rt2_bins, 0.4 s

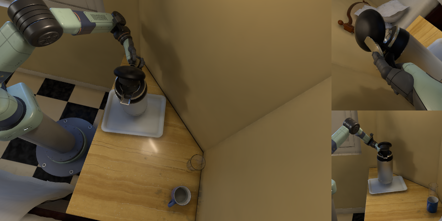R 171 634 300, 78 62 -8, 56 -75 -35, 0, tips 87 80 73, 23 62 96, 5 47 86, -18 130 111, -23 37 51. Camera 613 348 983, -27 30 -92, 55 83 11

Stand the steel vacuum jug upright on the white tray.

0 133 122 117 124 123 128 255 128 128 128 128 128 128 128 128 128 128 128 128 128 128 128
